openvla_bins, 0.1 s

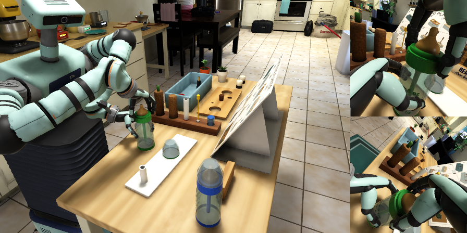R -111 -6 807, 3 87 49, 68 -38 63, 64, tips 13 1 105, 18 77 106, 4 77 105. L -110 54 842, 58 75 -32, -76 35 -54, 53, tips 13 -8 104, 17 -73 105, 3 -74 105. Base. Camera 1331, -4 -86 -51

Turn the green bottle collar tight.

128 128 127 127 98 110 193 128 130 128 128 127 128 128 125 128 128 128 128 128 128 128 121 128 128 128 128 128 128 128 128 128 128 128 128
